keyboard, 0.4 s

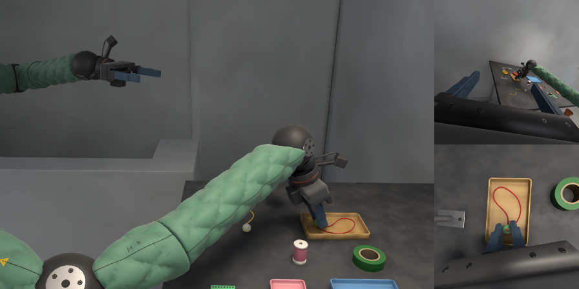R 234 512 803, 37 92 10, 27 0 -96, 19. L -203 261 1165, 93 7 -35, -35 -10 -93, 110. Camera 1358, 0 38 93, 100 0 0

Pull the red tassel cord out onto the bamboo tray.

R> z15
